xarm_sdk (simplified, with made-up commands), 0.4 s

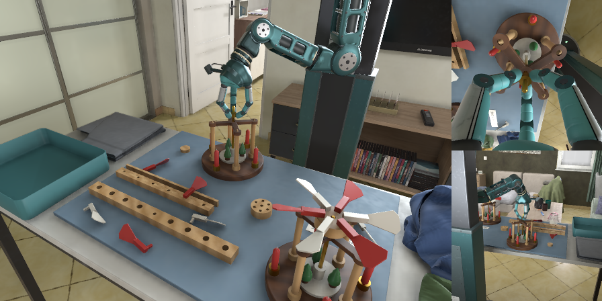R 276 -226 196, 1 -4 -100, -90 44 -3, 14, tips 0 -17 152, 12 7 153, -13 8 152. Base. Camera 1016 177 566, -74 -43 -52, -51 86 1
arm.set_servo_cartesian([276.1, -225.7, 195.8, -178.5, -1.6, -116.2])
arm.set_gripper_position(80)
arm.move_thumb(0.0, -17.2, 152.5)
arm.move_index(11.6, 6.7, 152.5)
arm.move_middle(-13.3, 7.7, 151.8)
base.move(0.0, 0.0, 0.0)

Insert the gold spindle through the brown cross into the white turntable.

arm.set_servo_cartesian([275.8, -224.9, 181.5, -178.6, -1.5, -116.2])
arm.set_gripper_position(0)
arm.move_thumb(0.0, -2.2, 145.4)
arm.move_index(-3.4, -6.3, 142.6)
arm.move_middle(-0.3, -2.3, 143.9)
base.move(0.1, 0.0, 0.0)
